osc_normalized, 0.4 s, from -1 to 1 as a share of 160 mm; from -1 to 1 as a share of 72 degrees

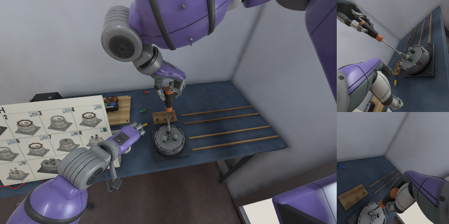R 443 -102 271, 0 0 -100, 25 -97 0, 24, tips 15 27 124, 24 66 125, 6 65 126, -10 43 56. L 408 48 94, 41 -3 -91, -59 75 -29, 70, tips 15 -4 125, 21 -89 125, 4 -89 125, -12 -90 122. Base. Camera 133 -20 538, 65 -17 -74, -25 -97 0

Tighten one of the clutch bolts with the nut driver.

[0.002, 0.003, -0.008, -0.001, -0.002, -0.090, 0.80, -0.005, -0.018, 0.004, 0.000, 0.006, 0.000, 0.001, 0.007, 0.000, 0.000, -0.008, 0.016, 0.000, 0.000, 0.000, 0.000, 0.000, 0.000, -0.46, 0.000, 0.000, 0.000, 0.000, 0.000, 0.000, 0.000, 0.000, 0.000, 0.000, 0.000, 0.000, 0.000, 0.000, 0.000]
